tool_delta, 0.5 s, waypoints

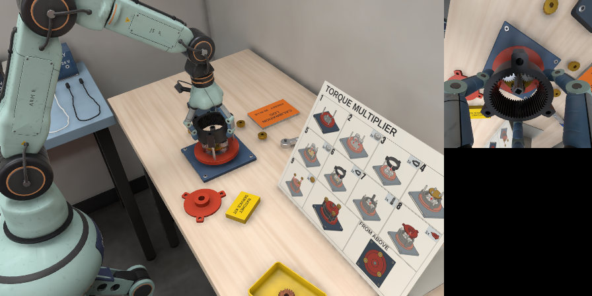R -122 689 963, 1 100 0, 89 -1 46, 91, tips 0 -52 146, 46 28 147, -47 27 146. Base. Camera 791, -8 62 78, 99 14 0

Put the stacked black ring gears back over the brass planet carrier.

R500499515500500500485t500548483i441466467m559465466
